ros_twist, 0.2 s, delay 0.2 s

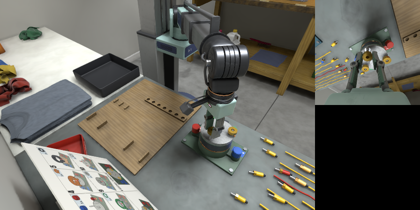R 620 -620 142, 0 0 -100, -90 44 0, 26. Camera 762 -977 581, -53 51 -68, 73 68 -6

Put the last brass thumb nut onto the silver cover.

twist: {linear: {x: -0.001, y: -0.002, z: -0.031}, angular: {x: 0.00, y: 0.00, z: 0.00}}
gripper: {position: 0.016}
